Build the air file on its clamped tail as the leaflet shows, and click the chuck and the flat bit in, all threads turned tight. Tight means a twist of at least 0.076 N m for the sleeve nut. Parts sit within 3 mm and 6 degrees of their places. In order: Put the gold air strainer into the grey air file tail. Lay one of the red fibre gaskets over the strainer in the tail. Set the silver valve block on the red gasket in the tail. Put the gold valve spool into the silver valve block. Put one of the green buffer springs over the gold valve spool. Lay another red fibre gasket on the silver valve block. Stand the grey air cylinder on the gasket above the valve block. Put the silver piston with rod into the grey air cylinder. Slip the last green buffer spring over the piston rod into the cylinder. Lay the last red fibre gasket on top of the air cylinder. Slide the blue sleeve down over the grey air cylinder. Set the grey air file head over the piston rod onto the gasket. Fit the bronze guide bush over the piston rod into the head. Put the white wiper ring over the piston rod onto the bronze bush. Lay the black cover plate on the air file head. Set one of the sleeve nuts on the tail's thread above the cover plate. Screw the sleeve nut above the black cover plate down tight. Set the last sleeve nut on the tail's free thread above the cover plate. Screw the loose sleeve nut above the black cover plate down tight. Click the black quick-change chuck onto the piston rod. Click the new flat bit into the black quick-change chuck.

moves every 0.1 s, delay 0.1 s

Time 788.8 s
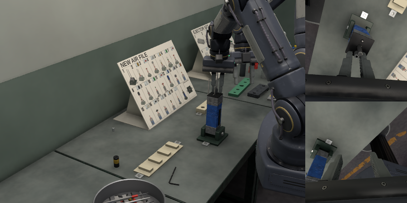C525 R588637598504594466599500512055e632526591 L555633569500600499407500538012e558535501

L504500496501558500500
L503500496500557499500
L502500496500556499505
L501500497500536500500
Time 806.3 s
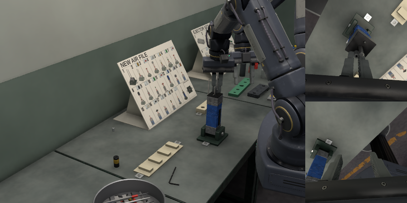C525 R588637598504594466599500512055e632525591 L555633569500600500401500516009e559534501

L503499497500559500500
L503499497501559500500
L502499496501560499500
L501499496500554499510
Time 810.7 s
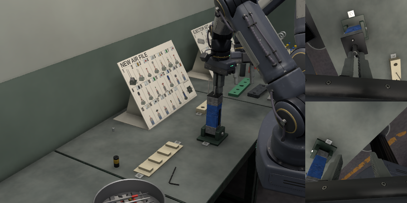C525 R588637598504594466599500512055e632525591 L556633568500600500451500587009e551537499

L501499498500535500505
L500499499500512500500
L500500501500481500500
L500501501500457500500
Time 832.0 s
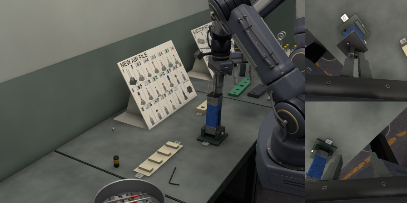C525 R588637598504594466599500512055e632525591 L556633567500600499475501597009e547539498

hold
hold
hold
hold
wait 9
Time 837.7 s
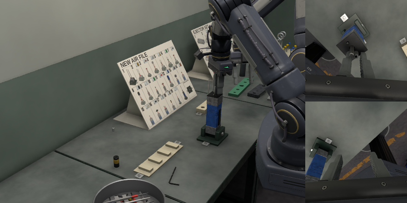C525 R587637598506594466599500517048e631526591 L556633567500600500476500597016e547539498

R485495490499482500500 L497473496500499500500
R484495490499481500500e486506510 L485475489500496500500
R484495489499482500500e485507510 L471483481500493500519
R483496490500482499500 L461493476500491500500
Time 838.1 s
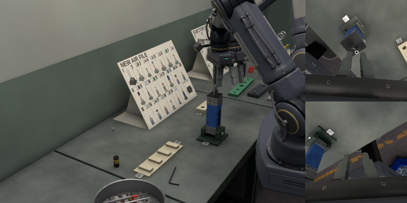C525 R580635594515593467591500542025e626528594 L553624566500600500473500596016e548536493

R483495489500481499500 L457500473500490500500
R484495489499481500500 L457506473500490500500
R484495490499481500500 L458509474500490500500
R484495491499482499500 L458513474500490500500
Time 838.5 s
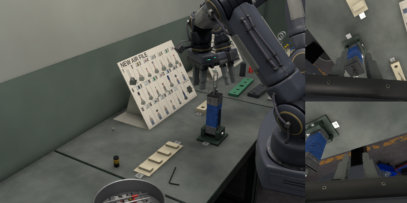C525 R572633590525593472575500566025e619530597 L534623556500600500459500591035e543536484

R483495490499482499500 L457516474500490500500
R483496490500481500500 L458518475500491501500
R484496490500481500500 L460519475500491501500
R484495491500482499500 L460519475500491500500
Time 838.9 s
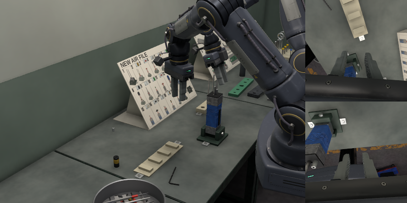C525 R564631587532592479554500584025e610533599 L515630546500600500447500585035e537539478

R483495491500482499500 L460520475500490500500
R483495491500481499500 L460520476500490501500
R483495491500481499500 L460520476500491501500
R483496491499482499500 L461519476500491500500
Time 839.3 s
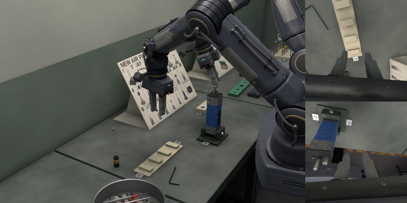C525 R556629584539592489527500596025e601536598 L497639536500600500435500576035e530544475

R483496491499482499500 L460520475500490500500
R483495492500481500500 L460519476500490501500
R483495492501481500500 L461519476500491501500
R483495492500482499500 L461519476500491500500
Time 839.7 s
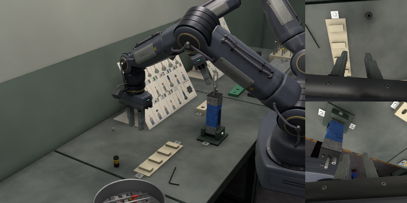C525 R548627580541591500499501600025e593539596 L479648526500600500424501565035e523552473

R483496491500482499500e481510495 L465521478500492500500
R483496492501482499500 L478524486500495501500
R482496492501481499500 L491522494
R482497493500482500500 L498511499500499501500
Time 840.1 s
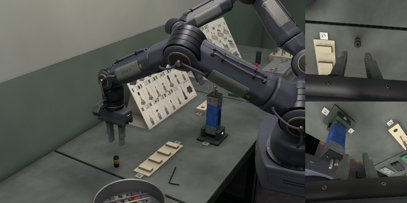C525 R540626577541590512472500596025e585542593 L464658518501600500418501557035e516563473

R482499495500482500500
R481502496501481500500
R480505497501481499500
R479507499501481499500
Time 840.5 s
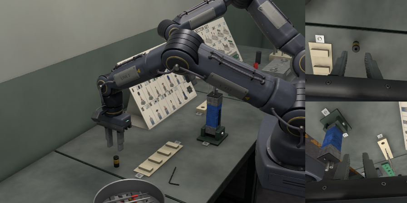C525 R531626575537590524446500584025e578546589 L463661518500600500417500556035e516565473

R479509500501482500500
R479511500500481500500
R479511501500481500500
R479511502501482500500
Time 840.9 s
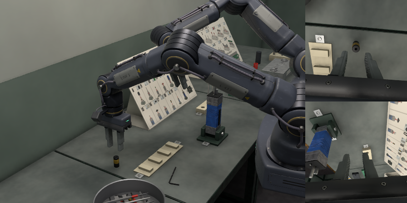C525 R521630575530589534424501565025e571550586 L463661518500600500417500556035e516565473

R479512501501482500500
R478511500501481500500 L501500499
R478511500501481501500e490513497
R479511500501482501500
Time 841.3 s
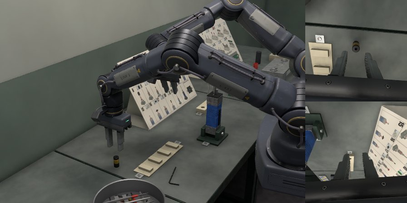C525 R512635576520589542409501541025e566555583 L463661518500600500417500556035e516565473

R478512501501482500500
R478511500501481500500
R478511500501481501500
R478511500501481501500
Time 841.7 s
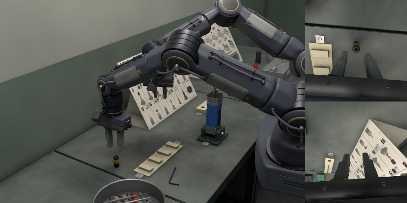C525 R501640576507588547401501514025e563560582 L463662518500600500417500556035e516565473

R478511500501482501500
R477511500501481501500
R478511500501481500500
R478511499501481500500
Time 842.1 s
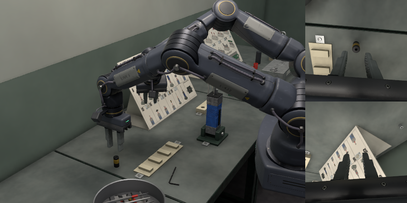C525 R491645577493587549401500486025e560564581 L463661518500600500417500556035e516565473

R478511499501482501500
R479511499501482501500e495513503
R478511499500481501500e496514506
R478511498500481501500e496514505
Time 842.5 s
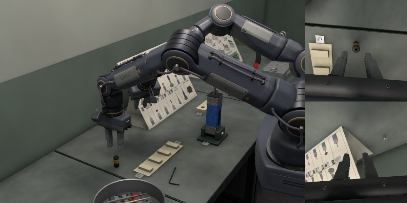C525 R481651577480586546409501459025e558568581 L463661518500600500417500556035e516565473

R478511498501481502500
R478510498501482502500
R479510498501481501500
R478511498500481501500
